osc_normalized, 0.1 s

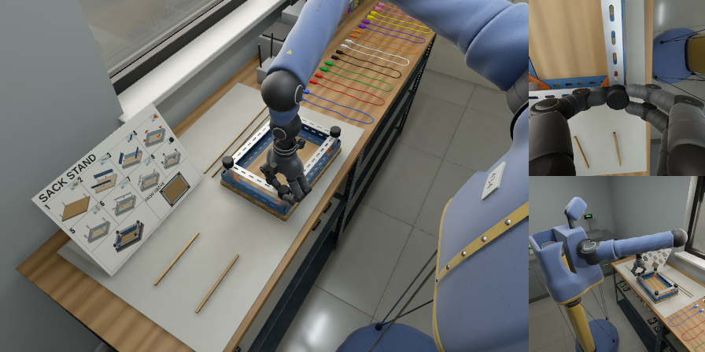R 564 -192 113, 0 0 -100, -92 39 1, 26, tips 0 -26 159, 15 22 160, -15 23 160. Base. Camera 369 443 987, 24 -59 -77, -94 -35 -2

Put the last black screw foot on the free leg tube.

[-0.002, -0.001, 0.000, 0.003, 0.005, -0.286, 0.86, 0.000, 0.000, 0.000, 0.000, 0.000, 0.000, 0.000, 0.000, 0.000, 0.000, 0.000, 0.000]
